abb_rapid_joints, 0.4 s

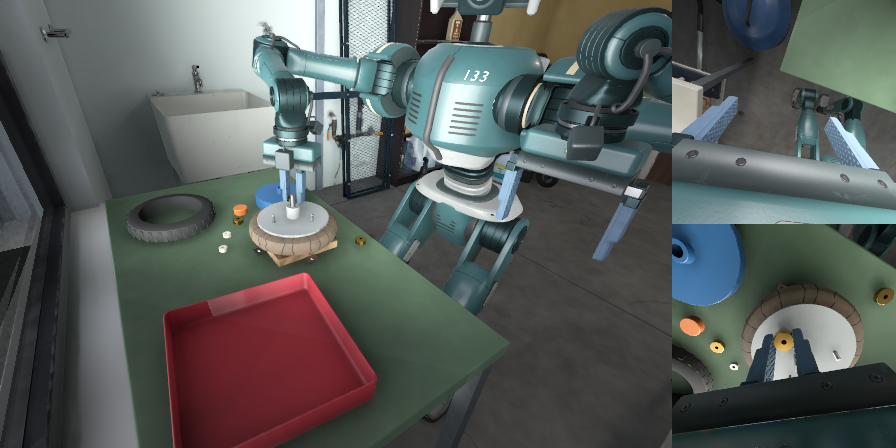R joints 102 39 -104 110 -83 82 -141, 422 -136 88, 0 0 -100, -51 86 0, 22. L joints 101 77 -78 125 106 -108 50, 328 320 195, -2 1 -100, -1 -100 -1, 110. Torso joints 333. Base. Camera 781 415 412, -57 -64 -52, -76 65 3
T_ROB_R: MoveAbsJ [102.4,38.6,-103.6,109.8,-82.8,81.6,-141.1], vmax, fine, tool0;
T_ROB_R: g_MoveTo 22.4;
T_ROB_L: MoveAbsJ [101.1,77.0,-77.8,125.1,106.2,-108.1,50.3], vmax, fine, tool0;
T_ROB_L: g_MoveTo 110.0;
Set_torso [333.1];
Set_base [0.0,0.0,0.0];

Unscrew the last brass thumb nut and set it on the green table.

T_ROB_R: MoveAbsJ [101.2,38.6,-102.1,109.6,-83.4,82.9,-164.0], vmax, fine, tool0;
T_ROB_R: g_MoveTo 37.8;
Set_base [-0.2,-0.1,0.0];
